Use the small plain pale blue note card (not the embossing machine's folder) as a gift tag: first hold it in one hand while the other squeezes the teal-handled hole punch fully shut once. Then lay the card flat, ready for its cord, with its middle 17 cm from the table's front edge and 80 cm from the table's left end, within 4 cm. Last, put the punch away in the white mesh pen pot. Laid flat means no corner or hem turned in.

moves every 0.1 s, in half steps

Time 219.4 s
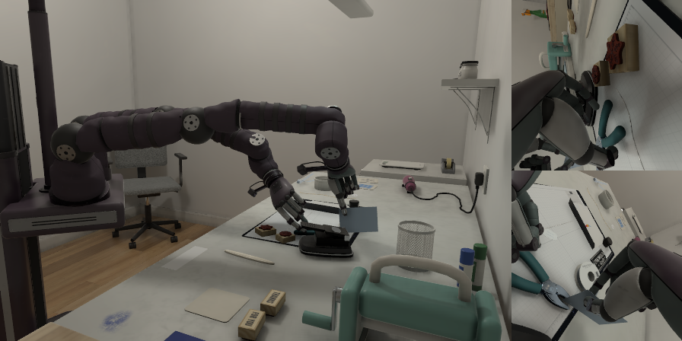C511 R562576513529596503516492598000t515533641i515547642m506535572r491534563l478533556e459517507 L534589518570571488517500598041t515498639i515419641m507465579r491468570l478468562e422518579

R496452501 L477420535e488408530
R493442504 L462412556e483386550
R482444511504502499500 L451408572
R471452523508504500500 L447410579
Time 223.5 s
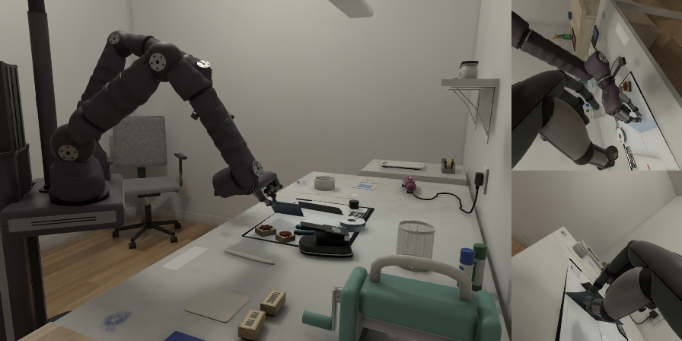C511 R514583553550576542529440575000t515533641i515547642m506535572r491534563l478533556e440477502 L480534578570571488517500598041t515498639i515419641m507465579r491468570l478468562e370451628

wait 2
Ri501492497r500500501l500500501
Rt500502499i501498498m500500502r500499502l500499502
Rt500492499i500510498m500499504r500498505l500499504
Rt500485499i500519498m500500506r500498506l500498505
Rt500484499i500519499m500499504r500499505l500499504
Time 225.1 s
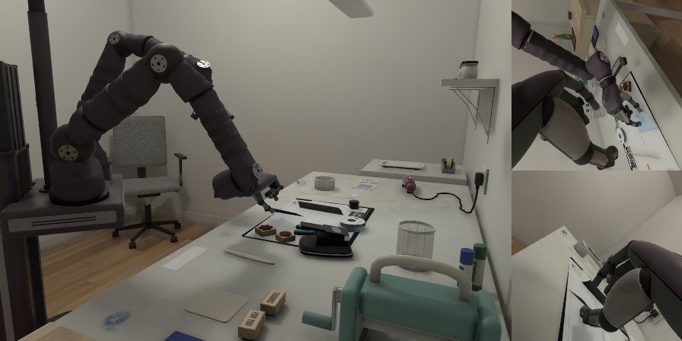C511 R514585552550576542529440575018t515518640i515566640m507535580r491532570l478531562e441478502 L480534578570571488517500598041t515498639i515419641m507465579r491468570l478468562e370451628

R497510497
R497510497
R498510499496500501500
R499508502485500506500
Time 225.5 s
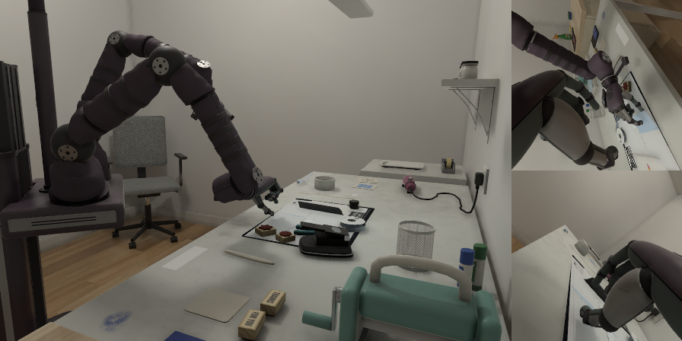C511 R514587551550576541529441575018t515518640i515566640m507535580r491532570l478531562e442479502 L480534578570571488517500598041t515498639i515419641m507465579r491468570l478468562e370451628

R500506506473500514500
R501502510462500519500e475460551
R503502512454500521500
R503502512450500522500
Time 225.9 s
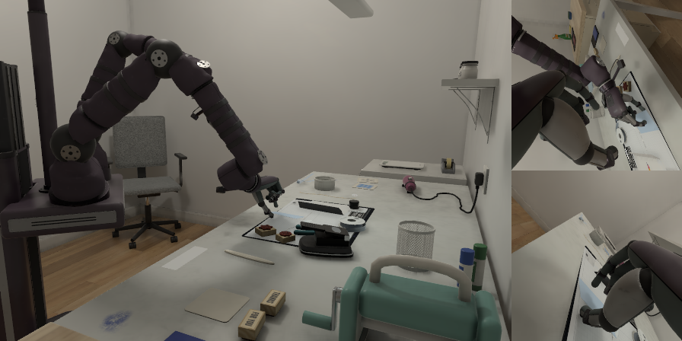C511 R514589552541588524534461586018t515518640i515566640m507535580r491532570l478531562e439474509 L480534578570571488517500598041t515498639i515419641m507465579r491468570l478468562e370451628

R503502510450500522500
R502498506456500520500
R502490501463502516500
R500474492476500511500
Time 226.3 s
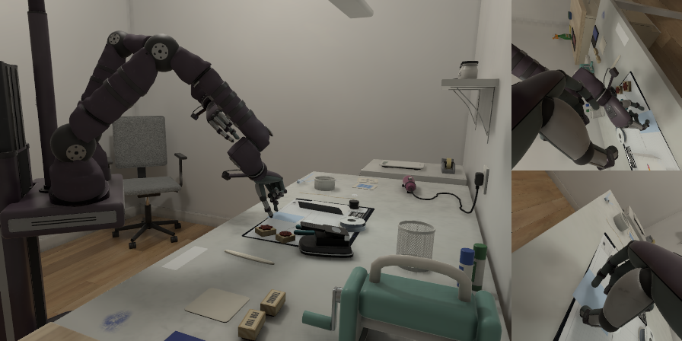C511 R514590552529596499537490593018t515518640i515566640m507535580r491532570l478531563e434469523 L480534578570571488517500598041t515498639i515419641m507465579r491468570l478468562e370451628

R502458483488498508500
R515442473497490513500
R535434468502484522500
R552428463503476532500
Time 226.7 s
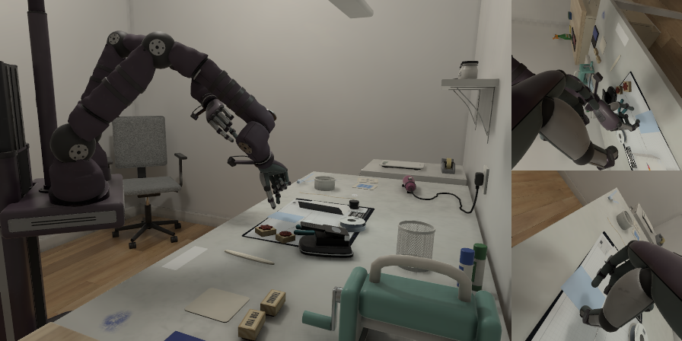C511 R516581548522598496532497595018t515518640i515566640m507535580r491532570l478531563e432468527 L480533578570571488517500598041t515498639i515419641m507465579r491468570l478468562e370451628

R557428459504474536500
R548438464502478531500
R534456472502484522500
R517474485501492512500
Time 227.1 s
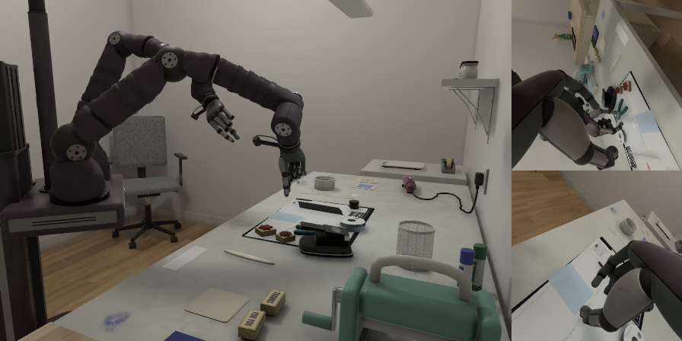C511 R525570541503600499519500598018t515518640i515566640m507535580r491532570l478531563e441477527 L480534578570571488517500598041t515498639i515419641m507465579r491468570l478468562e370451628

R507488494502496506500
hold
hold
hold
hold
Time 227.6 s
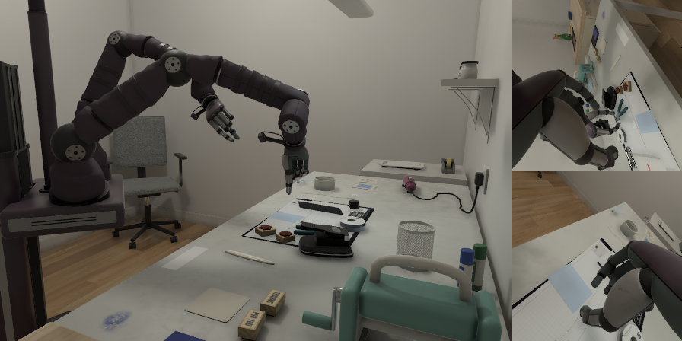C511 R526568541500600500517500599018t515518640i515566640m507535580r491532570l478531563e442479526 L480534578570571488517500598041t515498639i515419641m507465579r491468570l478468562e370451628

Rt500495501i501507502m500500505
Rt500483502i503521503m499505524
Rt500468500i505534501m498528549
Rt500465497i507535498m499561552
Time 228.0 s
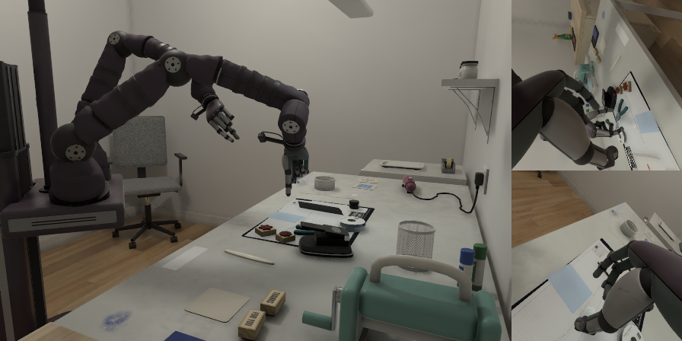C511 R526568541500600500517500599061t515495641i519593643m505548618r491532570l478531563e442479526 L480534578570571488517500598041t515498639i515419641m507465579r491468570l478468562e370451628

Rt500474495i506523497m501563535
Rm502547511
Rm501522501
Rt500499500
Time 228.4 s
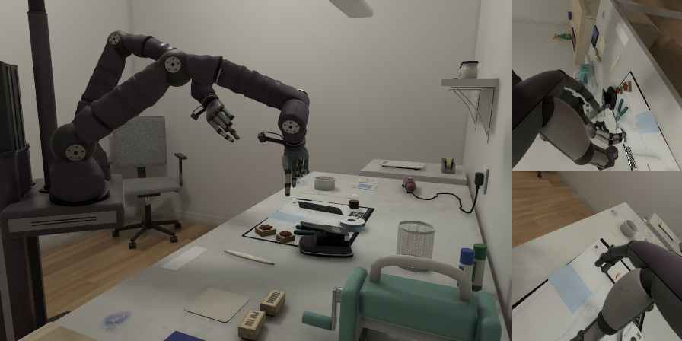C511 R526568541500600500517500599114t515476637i524609640m506608640r491532570l478531563e442479526 L480534578570571488517500598041t515498639i515419641m507465579r491468570l478468562e370451628

hold
hold
hold
Re500498485
Re499494467
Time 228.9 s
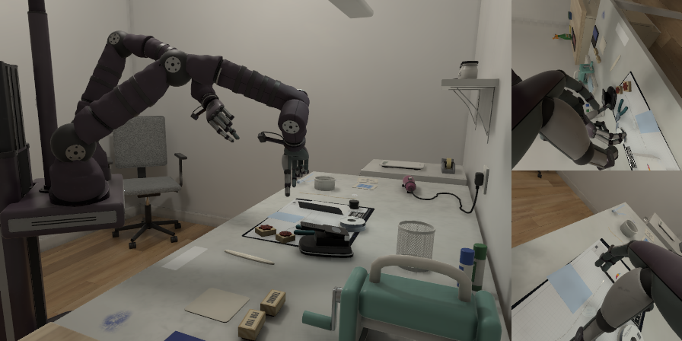C511 R526568541500600500517500599114t515475637i524609640m506609640r491532570l478531563e442479525 L480534578570571488517500598041t515498639i515419641m507465579r491468570l478468562e370451628

R498498499e499492452
Re499492451
Re499496451
Re499498452
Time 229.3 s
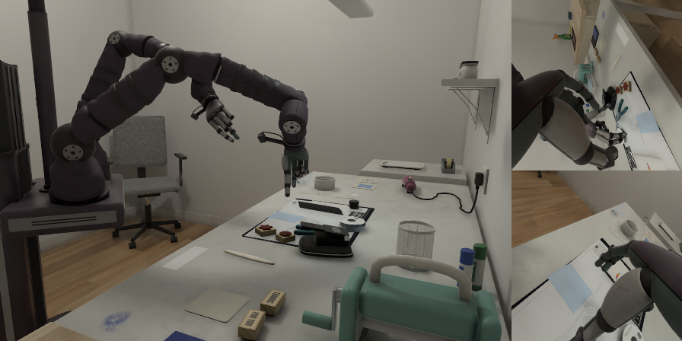C511 R526569541500600500517500599114t515475637i524609640m506609640r491532570l478531563e442477517 L480533578570571488517500598041t515498639i515419641m507465579r491468570l478468562e370451628

Re499502452
Re499504452
Re499506452
Re500508454
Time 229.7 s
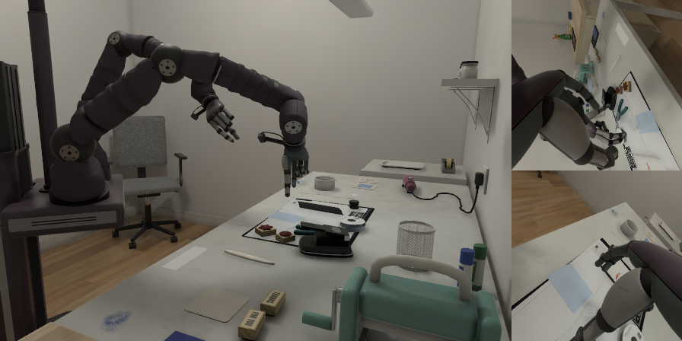C511 R526568540500600500517500599114t515475637i524609640m506609640r491532570l478531563e442478508 L480534578570571488517500598041t515498639i515419641m507465579r491468570l478468562e370451628

Re500510456
Re500512456
Re500512456
Re502516456
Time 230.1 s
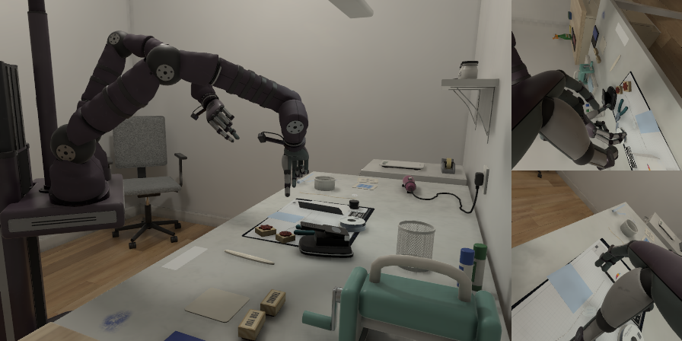C511 R526569541500600500517500599114t515475637i524609640m506609640r491532570l478531563e442479500 L480533578570571488517500598041t515498639i515419641m507465579r491468570l478468562e370451628

Re502518456
Re502522456
R497498503e502522456
Re503526458
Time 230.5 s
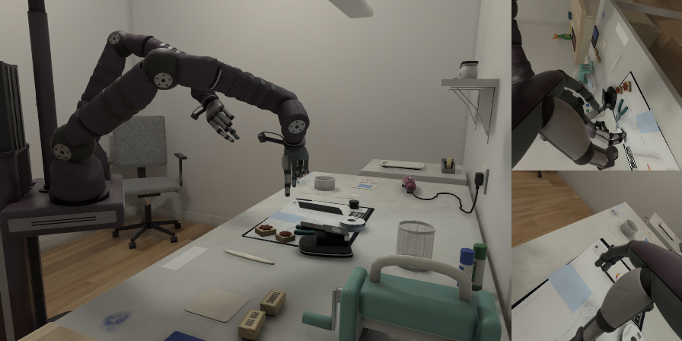C511 R526568541500600500517500599114t515475637i524609640m506609640r491532570l478531563e442482491 L480534578570571488517500598041t515498639i515419641m507465579r491468570l478468562e370451628

Re503528458
R501498498t500510502i500488500m500488500e503528466
R504498493t500511502
R513502486t500514502i500488500m500488500
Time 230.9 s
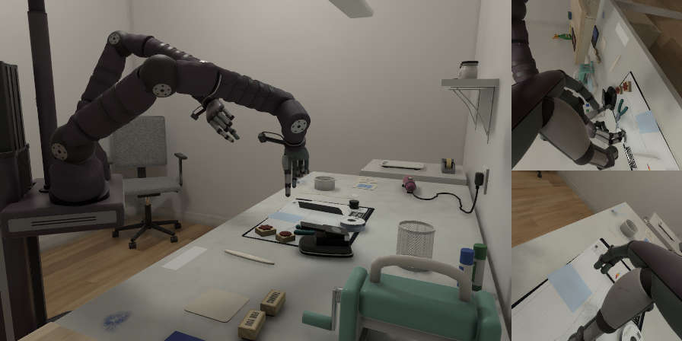C511 R526569540500600500517500599101t515484639i524600641m506600640r491532570l478531563e442487485 L480534578570571488517500598041t515498639i515419641m507465579r491468570l478468562e370451628

R521506478499500498500t500514500i500488500m500488500
R529508471t500512500i500488500m500488500
R534508466t500510500i500488500m500488500
R536508463499500498500t500512500i500488500m500488500
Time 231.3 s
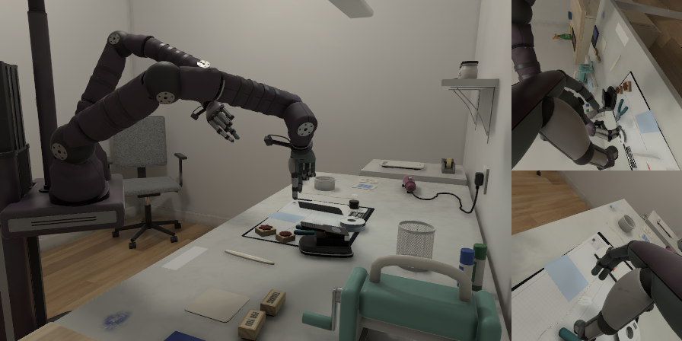C511 R531570535501600500517500599072t515499640i524586640m506586640r491532570l478531563e445491485 L480534578570571488517500598041t515498639i515419641m507465579r491468570l478468562e370451628

R536510463499500496500t500511500i500488500m500488500
R536510463t500510500i500489500m500489500
R536510463t500506500i500495500m500495500
R536508465499500498500t500497500
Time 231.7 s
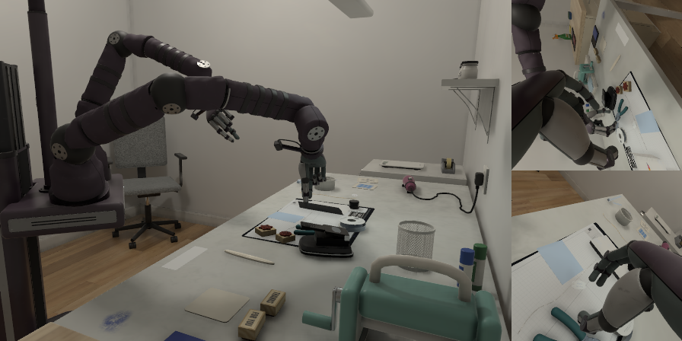C511 R539572528502600499517500599047t515511640i524572641m506573641r491532570l478531563e448498486 L480534578570571488517500598041t515498639i515419641m507465579r491468570l478468562e370451628

R536508465499500496500t501509499i499493499m500493498r500500498l500501498
R536508465t500499500i500499500m500498500r500499500l499500500
R536508463t500502500r500500501l500500501
R536508463499500498500t500505500i500498500m500498500r500501500l500500501
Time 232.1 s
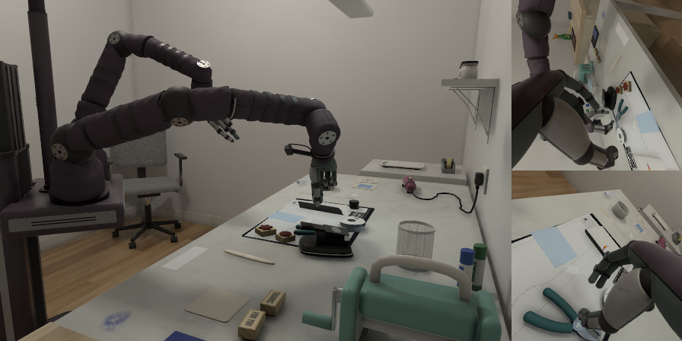C511 R546574522503600499517500599043t516512640i523570640m506570640r491532570l477532562e452505489 L480534578570571488517500598041t515498639i515419641m507465579r491468570l478468562e370451628

R536508463499500496500t499500500i500501500m500501500r500501500
R531510469
R525510477499500496500e528562557
R517516485e519558555
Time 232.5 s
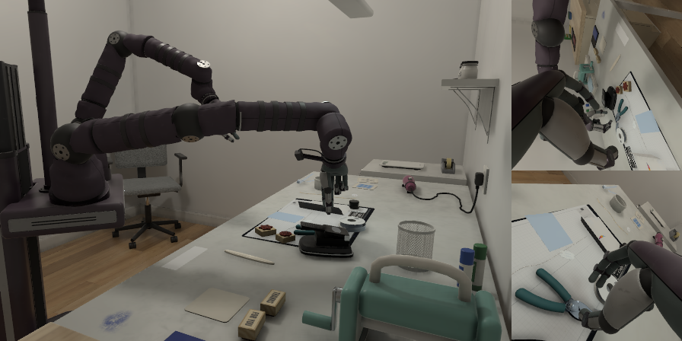C511 R552576516505600499517500599043t515513640i523571640m506571640r491533570l478532562e457516498 L480534578570571488517500598041t515498639i515419641m507465579r491468570l478468562e370451628

R505522488e513542534
R498528492e506528513
R497526497e504516491
R496524501e502512483
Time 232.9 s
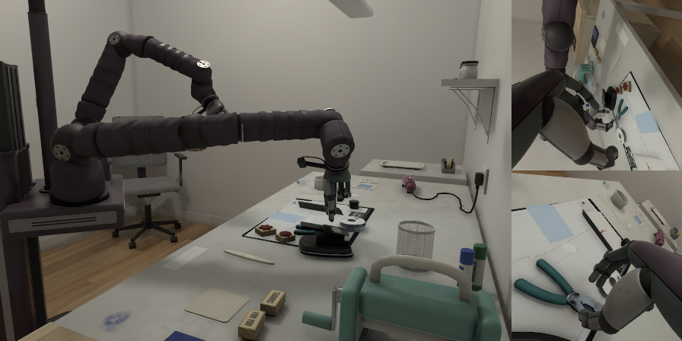C511 R554581514506600499517500599044t515513640i523571640m506571640r491533570l478532562e459522502 L480534578570571488517500598041t515498639i515419641m507465579r491468570l478468562e370451628

R497518503e502510483
R497510503500500500500e497508488
Re500506494
R496500501
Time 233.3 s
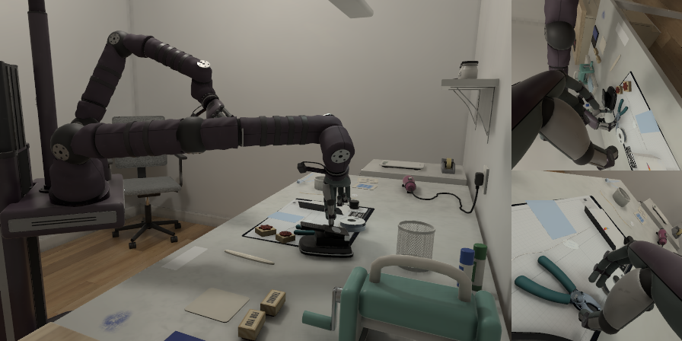C511 R554584514505600499517500599044t515513640i523571640m506571640r491533570l478532562e458523499 L480533578570571488517500598041t515498639i515419641m507465579r491468570l478468562e370451628

hold
hold
hold
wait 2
R494496502
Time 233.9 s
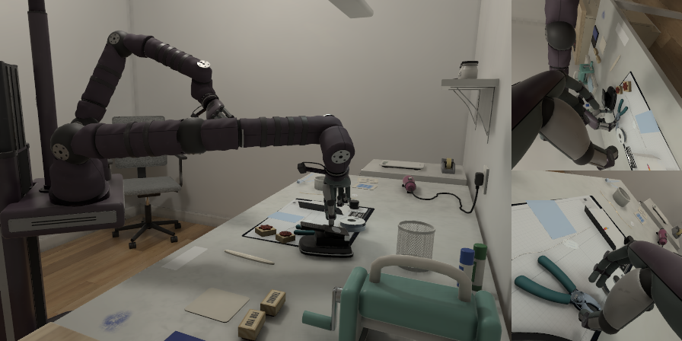C511 R554584514505600499517500599044t515513640i523571640m506571640r491533570l478532562e459524499 L480534578570571488517500598041t515498639i515419641m507465579r491468570l478468562e370451628

hold
hold
R494496502
hold
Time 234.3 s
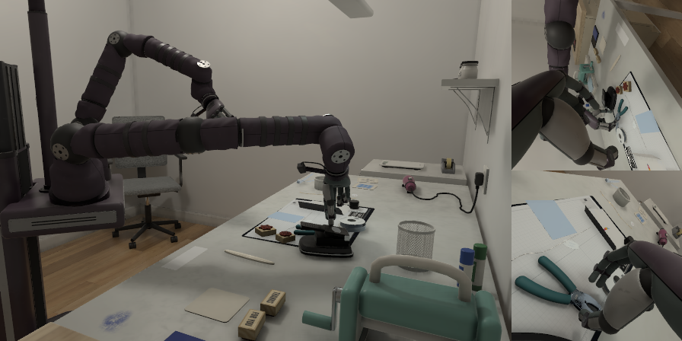C511 R554584514505600499517500599044t515513640i523571640m506571640r491533570l478532562e458523498 L480534578570571488517500598041t515498639i515419641m507465579r491468570l478468562e370451628

hold
hold
R496504501500502500500
R498512499
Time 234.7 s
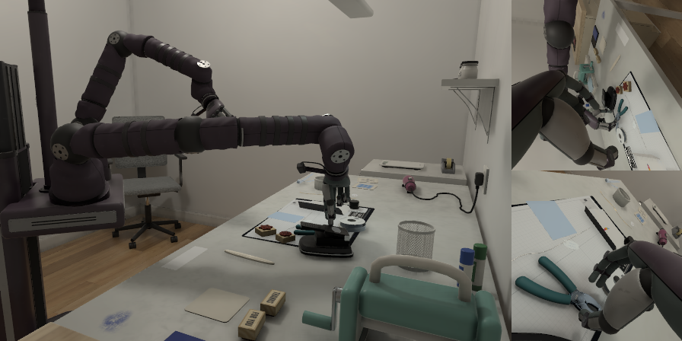C511 R553584514505600499517500599044t515513640i523571640m506571640r491533570l478532562e458523496 L480534578570571488517500598041t515498639i515419641m507465579r491468570l478468562e370451628

R497520497500504500500
R498526499
R498526499
R496524501
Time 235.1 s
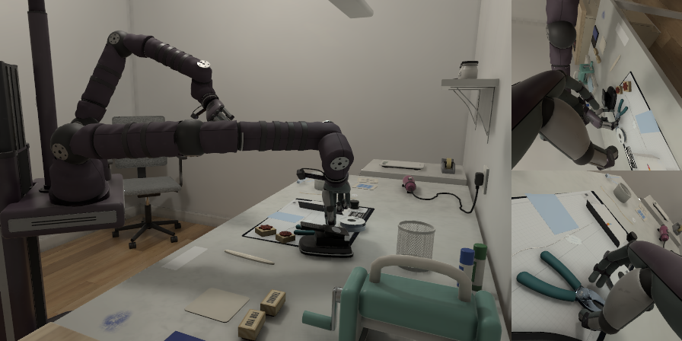C511 R554589513505600499519500598044t515513640i523571640m506571640r491533570l478532562e458525496 L480534578570571488517500598041t515498639i515419641m507465579r491468570l478468562e370451628

R496518501
R496514501
hold
hold
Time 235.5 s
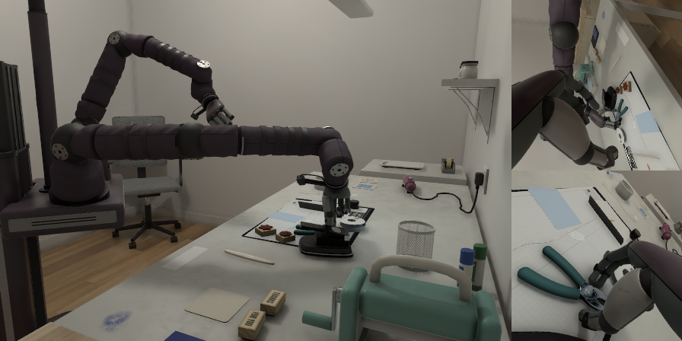C511 R554592513505600499519500598044t515513640i523571640m506571640r491533570l478532562e458527497 L480534578570571488517500598041t515498639i515419641m507465579r491468570l478468562e370451628

hold
Rt500505500i500496500m500496500
hold
Rt500505500i500496500m500496500
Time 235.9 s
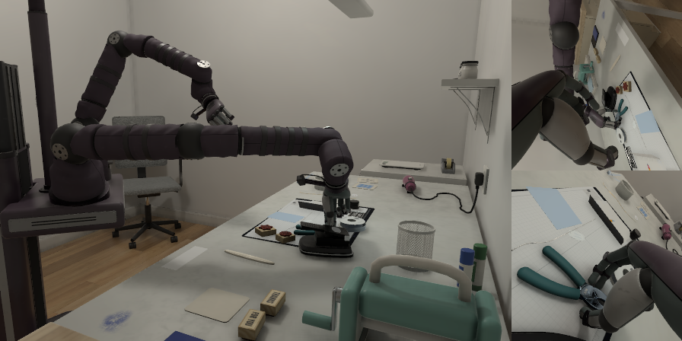C511 R554592513505600499519500598036t515517640i523568640m506568640r491533570l478532562e458527497 L480534578570571488517500598041t515498639i515419641m507465579r491468570l478468562e370451628

Rt500504500i500496500m500496500
Rt500504500i500496500m500496500
Rt500504500i500496500m500495500
Rt500504500i500496500m500495500
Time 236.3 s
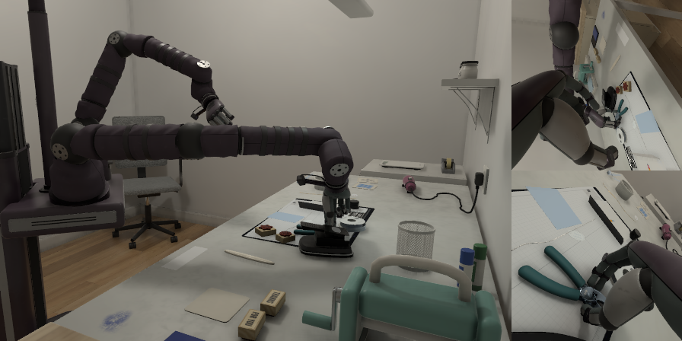C511 R554592513505600499519500598029t515520640i523563640m506564641r491533570l478532562e458527497 L480534578570571488517500598041t515498639i515419641m507465579r491468570l478468562e370451628

Rt500499500i500496500m500501500
Ri500496501
Ri500496500
Rt500502500i500500499m500499500
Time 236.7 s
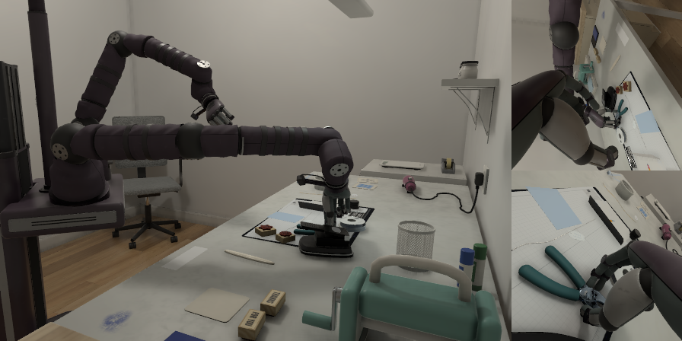C511 R554592513505600499519500598029t515518640i523559641m506565641r491533570l478532562e458527497 L480534578570571488517500598041t515498639i515419641m507465579r491468570l478468562e370451628

Rt501513498i499496498m500494498r500500499l500500499
Rt502522494i499492496m500489496r500500496l500500497
Rt502527492i498488496m500487495
Rr500500496l500500497
